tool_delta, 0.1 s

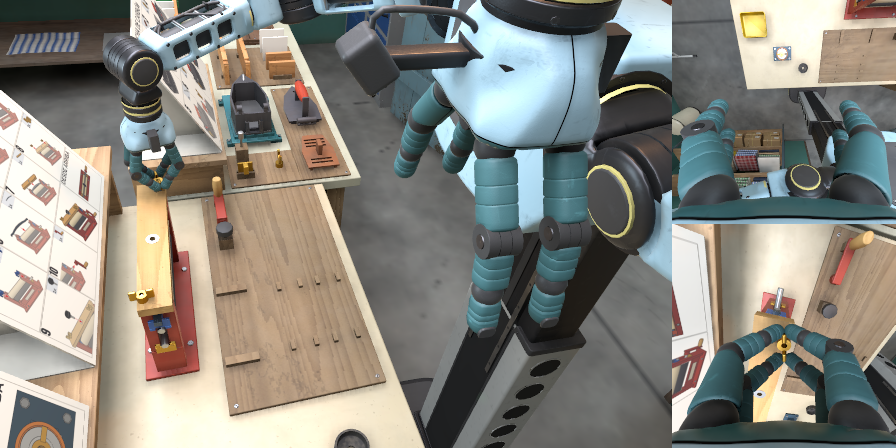R -277 611 730, 0 100 0, 88 0 48, 0, tips 19 -7 130, 19 8 130, -19 8 131, -19 -8 131. L 98 217 233, 0 100 0, -22 0 98, 112, tips 19 66 131, 19 -66 131, -19 -66 131, -19 66 131. Base. Camera 1636, 5 69 72, 100 -7 0

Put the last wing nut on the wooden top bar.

R500500505500500500500t500510495i500483491m500481490r500519490 L500500500500500500500 B500500500
